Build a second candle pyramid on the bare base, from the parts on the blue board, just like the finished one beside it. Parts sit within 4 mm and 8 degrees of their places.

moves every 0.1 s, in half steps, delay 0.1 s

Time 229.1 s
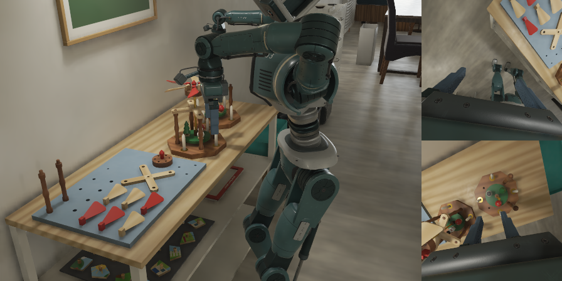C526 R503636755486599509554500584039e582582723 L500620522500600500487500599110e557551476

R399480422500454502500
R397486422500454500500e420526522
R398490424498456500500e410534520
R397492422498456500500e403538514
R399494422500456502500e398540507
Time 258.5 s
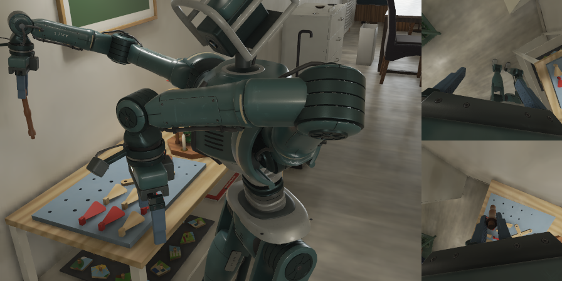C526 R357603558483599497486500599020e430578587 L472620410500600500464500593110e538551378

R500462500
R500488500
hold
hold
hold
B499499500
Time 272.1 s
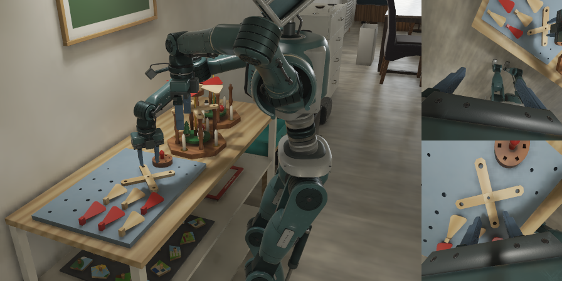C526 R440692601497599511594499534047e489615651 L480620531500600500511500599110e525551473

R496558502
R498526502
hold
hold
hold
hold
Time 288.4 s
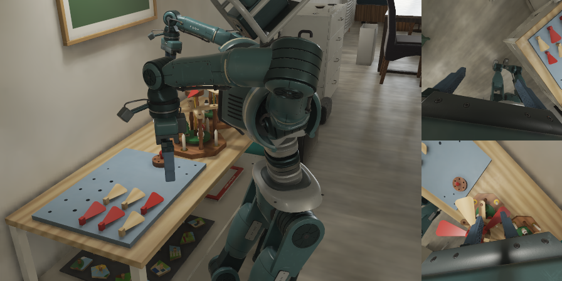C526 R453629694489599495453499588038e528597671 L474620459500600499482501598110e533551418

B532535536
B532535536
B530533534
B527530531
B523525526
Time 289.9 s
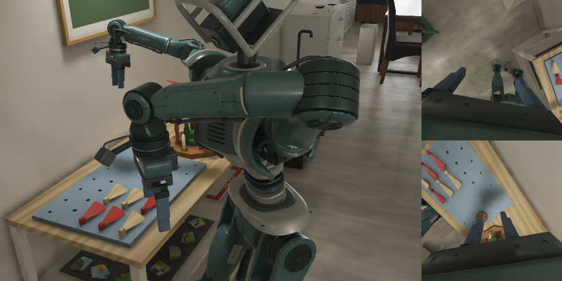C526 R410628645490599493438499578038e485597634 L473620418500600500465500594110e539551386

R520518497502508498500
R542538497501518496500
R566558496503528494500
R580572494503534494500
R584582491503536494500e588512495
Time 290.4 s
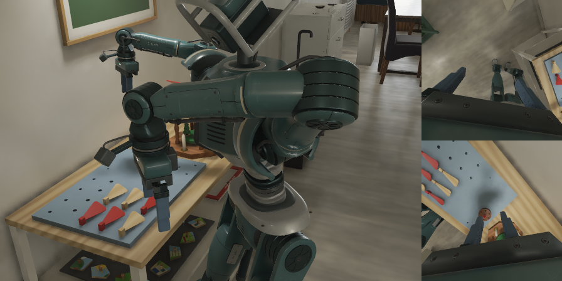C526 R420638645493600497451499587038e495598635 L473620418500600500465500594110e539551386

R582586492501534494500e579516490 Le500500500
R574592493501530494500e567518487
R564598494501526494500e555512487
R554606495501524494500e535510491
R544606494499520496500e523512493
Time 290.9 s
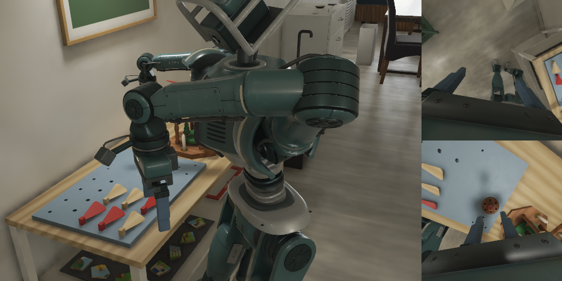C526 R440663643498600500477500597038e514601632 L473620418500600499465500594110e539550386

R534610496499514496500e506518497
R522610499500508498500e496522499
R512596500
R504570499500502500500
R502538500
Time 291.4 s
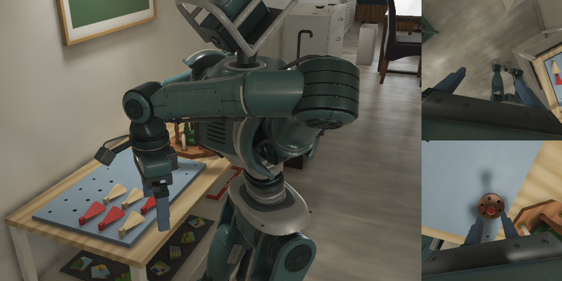C526 R446690642500600500486500599038e515606632 L473620418500600499465500594110e539551386

R500512500
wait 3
R500500500
hold
hold
R500500502
hold
hold
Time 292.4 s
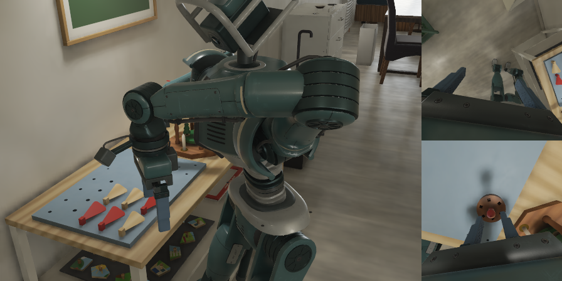C526 R446693642500600500486500599038e514606632 L473620418500600500465500594110e539551386

hold
hold
Re491476505
Re481458508
Re475452509
Re477458507
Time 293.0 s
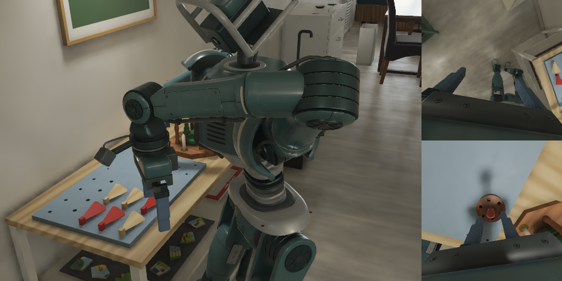C526 R446693642500600500486500599038e512602633 L473620418500600500465500594110e539551386

R500502498e476462503
Re480468503
hold
hold
hold
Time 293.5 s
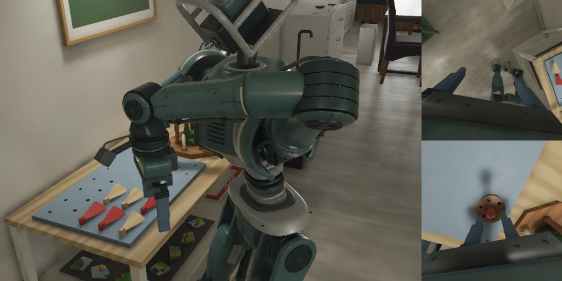C526 R446693642500600500487500599038e506594634 L473620418500600500465500594110e539551386

hold
R504520498
R508538497
R506544497
R502536498
R498520500
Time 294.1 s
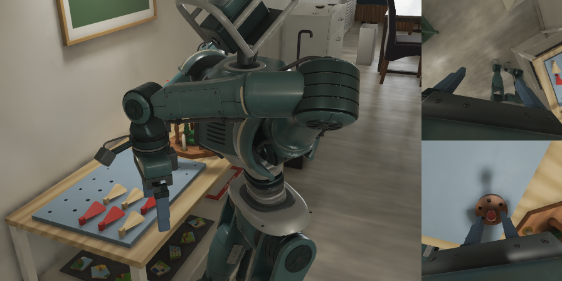C526 R448699642500600500487500599038e503595634 L473620418500600500465500594110e539551386

R500506500
hold
R502500500500500500462
hold
hold
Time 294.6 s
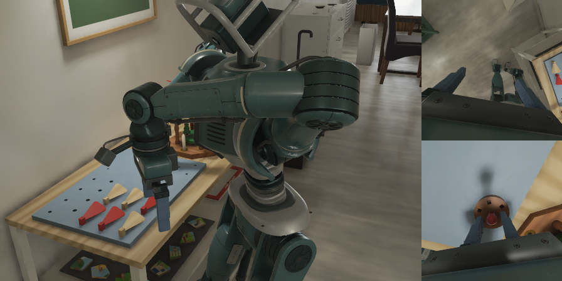C526 R447702642500600500487500599035e502596634 L473620418500600500465500594110e539551386

hold
hold
hold
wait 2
R498470500
R498434500e540484495
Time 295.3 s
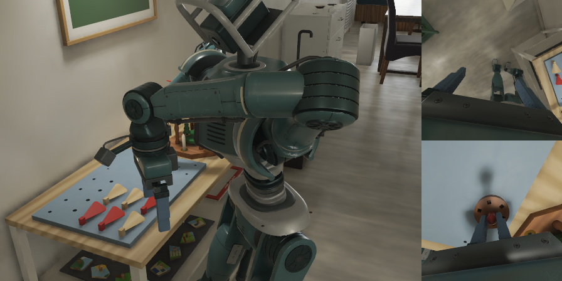C526 R447702642500600500487500599020e502596634 L473620418500600500465500594110e539551386

R500400500e555476491
R500380500e555472489
R501372504500498500500e551466485
R501372506500496500500e543472486
R505372509500494500500e538474485
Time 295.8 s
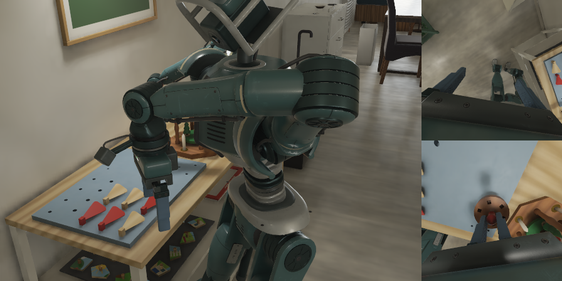C526 R447676642500600500486500599020e514589632 L473620418500600499465500594110e539551386

R506370513500494500500e530470486
R508374519500492498500e521478489
R509374525500488498500
R515380538498482500500
R521386552498476500500
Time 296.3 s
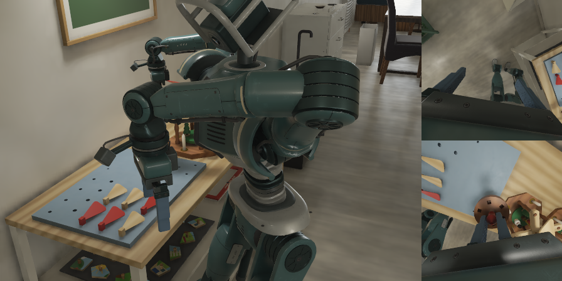C526 R449642646500600501479499598020e522582629 L473620418500600499465500594110e539551386

R529402571500466500500
R536420588500458500500
R542448604500452500500e481498507
R544476609502450498500e471504512
R541498598502454498500e471508512
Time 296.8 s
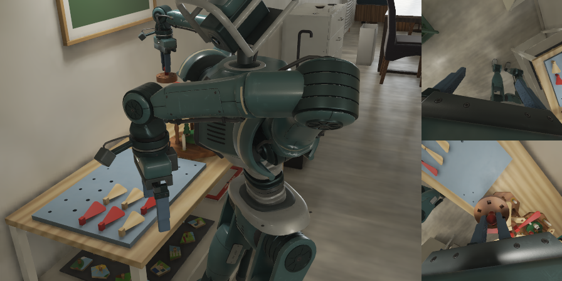C526 R457619666500600500449500586020e520578628 L473620418500600500465500594110e539551386

R534510576502464500500
R520510544502480500500
R506506517502492500500
hold
hold
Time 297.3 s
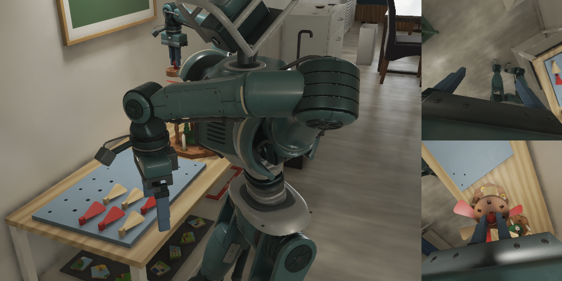C526 R464619683500600500428500569020e516579630 L473620418500600500465500594110e539551386

hold
B497497500
B492493500
B487488500
B482483500
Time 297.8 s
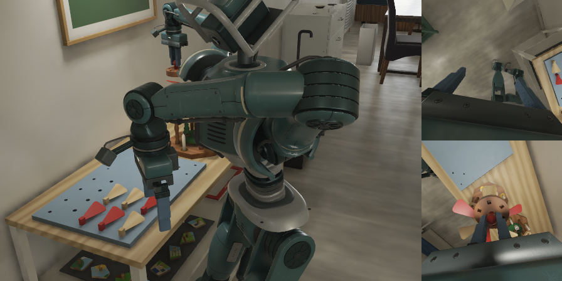C526 R465619684500600501428500569020e517579632 L473620420500600500465500594110e540551388

B477478500
B472474501
B468471501
B464468500
B462466500
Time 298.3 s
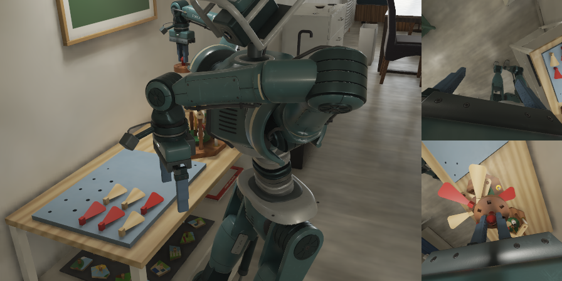C526 R473619700500600501428500569020e524579647 L481620435500600500465500594110e548551404

B460464500
B459462501
B458462501
B458462501
B459463500
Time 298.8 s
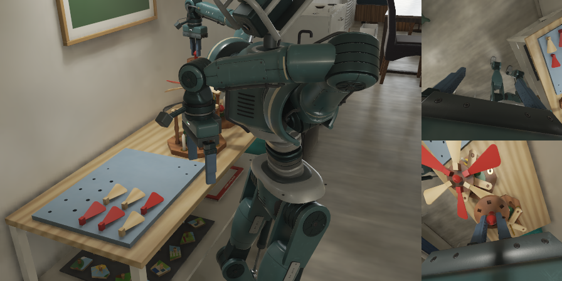C526 R486620725500600501428500569020e537579673 L495620461500600500465500594110e561551429

B461464500
B464466500
B467469501
B470472501
B473476500
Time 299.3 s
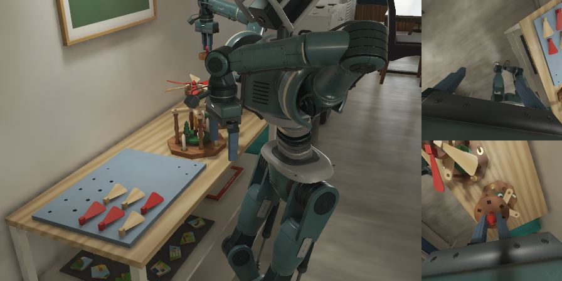C526 R498620750500600501428500569020e550579697 L508620485500600499465500594110e574551453

B478481500
B484485500
B489490500
B494495500
hold
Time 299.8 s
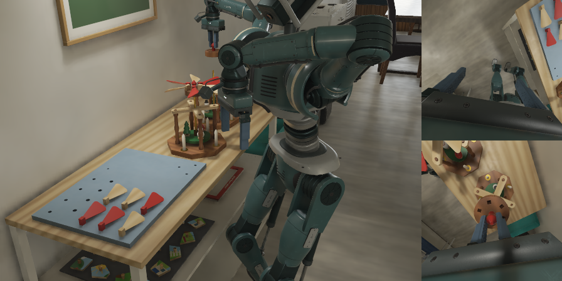C526 R505620762500600501428500569020e556579710 L514620498500600499465500594110e581551466

hold
hold
hold
hold
hold
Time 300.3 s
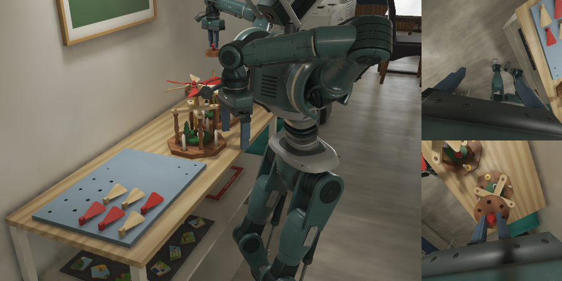C526 R505620762500600501428500569020e557579710 L515620498500600500465500593110e581551466

hold
R507512521500490500500
R516528544500480500500
R520550562500470500500
R521566566502468500500
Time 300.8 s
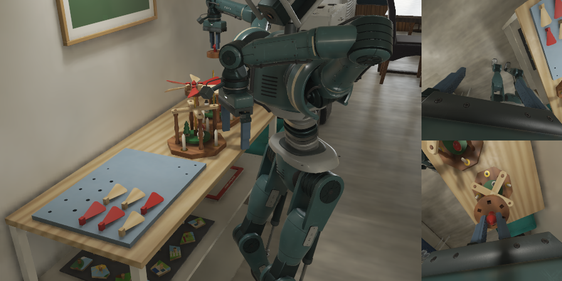C526 R507624768500600500421500562020e555580711 L515620498500600500465500593110e581551466

R514568545502478500500
R507558519
R502534504
hold
hold
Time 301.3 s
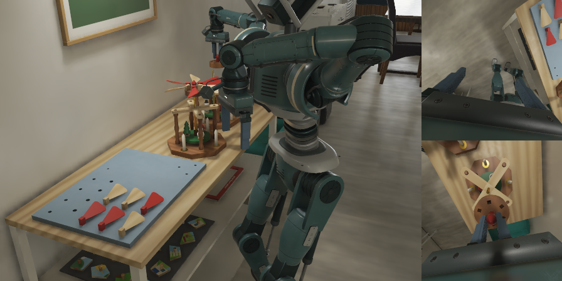C526 R509637776500600501414499551020e550587713 L515620498500600500464500593110e581551467

hold
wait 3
R488502481
R475504461
R470504451
R472504455e518506498
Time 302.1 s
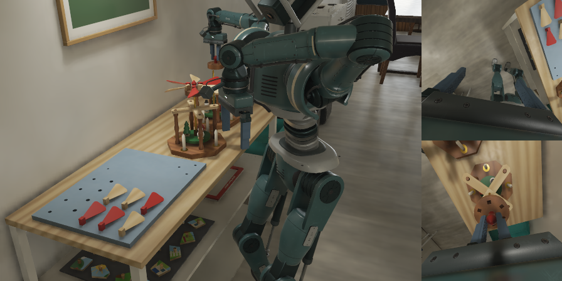C526 R506638771500600502414499551020e553586712 L515620498500600499465500593110e581551467

R482504472
hold
hold
hold
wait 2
R498498500
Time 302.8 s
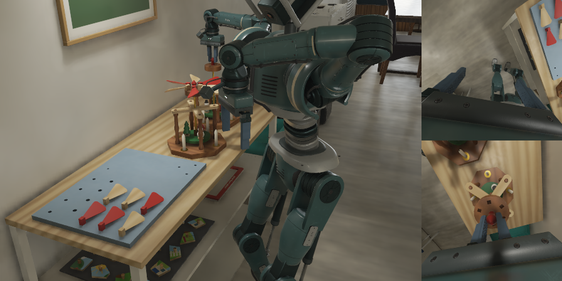C526 R503639766500600501414499551020e555587712 L515620498500600500465500593110e581551466

hold
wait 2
R500502500
R500506500
R500510500
R500512500
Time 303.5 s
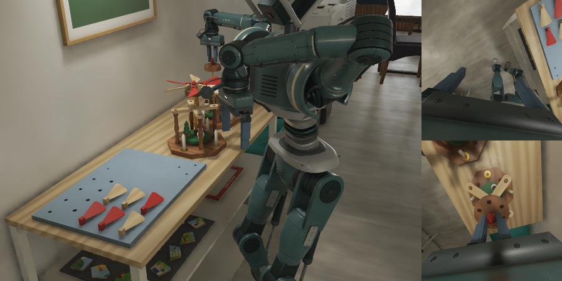C526 R503639766500600501414499551020e555587712 L515620498500600500465500593110e581551466

R500512500
R500512500
R500512498
R500510498
R500510500
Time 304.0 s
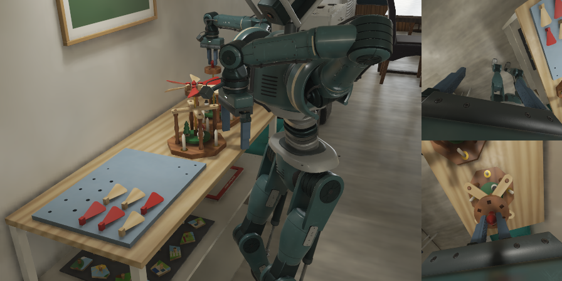C526 R503642766500600501414499551020e555588712 L515620498500600500465500593110e581551466

R500510500
R500510500
R500506500
hold
hold
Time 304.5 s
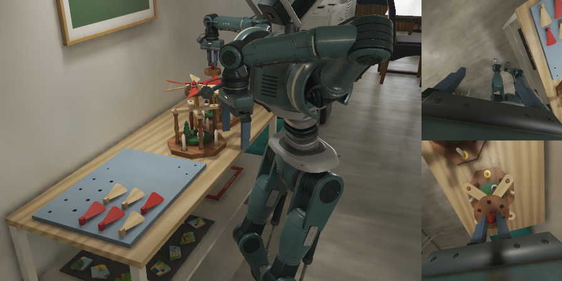C526 R503644766500600501414499551020e555589712 L515620498500600500465500593110e581551466

R500502502
hold
hold
hold
R500500500
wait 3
R500500500500500500512
hold
hold
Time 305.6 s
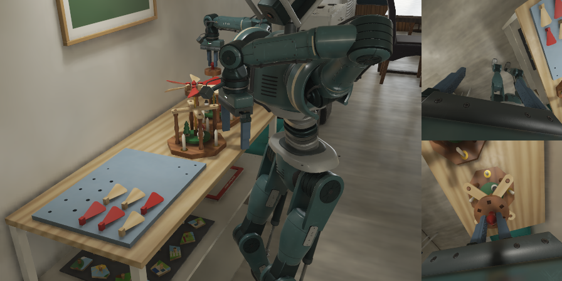C526 R503644766500600501414499551025e555589712 L515620498500600500465500593110e581551467

hold
hold
R498480500
R498452496
R490430473
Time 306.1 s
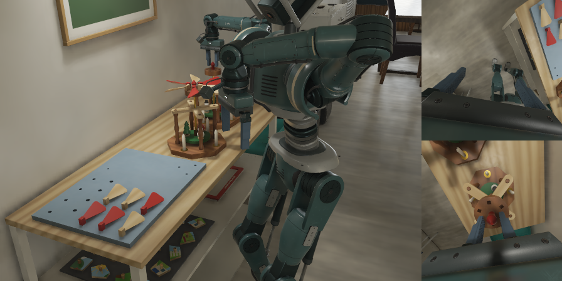C526 R503643766500600501414499551032e555588712 L515620498500600500465500593110e581551467

R482424442
R473446413500498500500e531480488
R468478393e531494490
R463500384500498500500e529502490
R462510380498498500500e519502493
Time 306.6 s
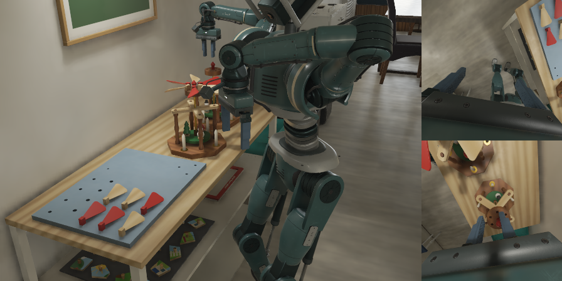C526 R498628749500600502414499550032e561583710 L515620498500600499465500593110e581551467

R462510378498498500500e510500497
R462510380e500498500
R462508380498498498500e487500506
R462506378e475500509
R462504378498498500500e465504513
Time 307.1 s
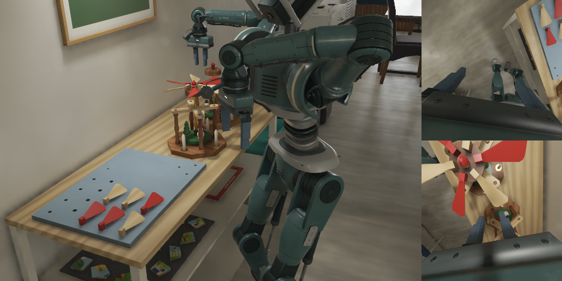C526 R488630718500600502413500549032e562582709 L515620498500600499465500593110e581551467

R462504378498498500500
R462504380
R462506380496498499500
R462508380
R462512380498498500500
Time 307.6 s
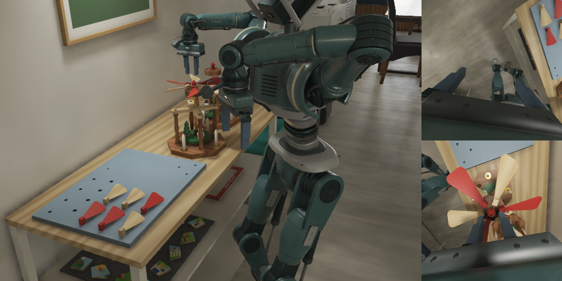C526 R479631686501600501412500547032e548582713 L515620498500600499465500593110e581551466

R465520382
R465526384498498500500
R465530386
R465534386498498500500
R465542387
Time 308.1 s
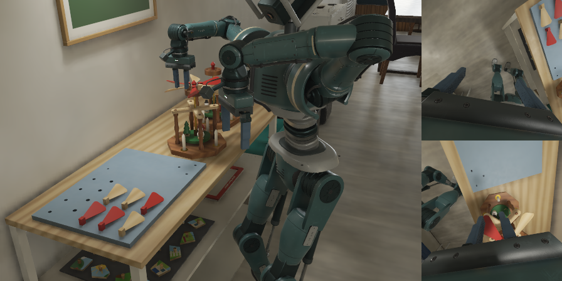C526 R470636655501600500411501546032e517590711 L515620498500600499465500593110e581551466

R466546389
R466552389498498500500
R468554391e403556422
R468558393500498500500e415552416
R468558395500498500500e426548413
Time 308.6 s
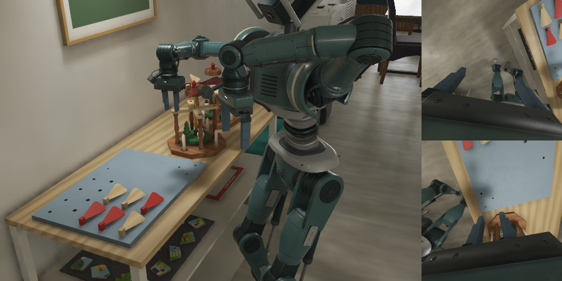C526 R461649625502600500411502545032e487607695 L515620498500600499464500593110e581551466

R468560395
R466558395498498500500
R468558393498496500500
R468560393498494500500
R468560395
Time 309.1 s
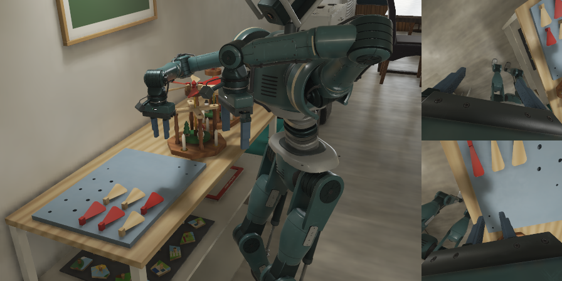C526 R453664597503600500410502543032e471619669 L515620498500600499465500593110e581551467

R466560395498498500500
R466558395
R466558395
R467562397
R467566403
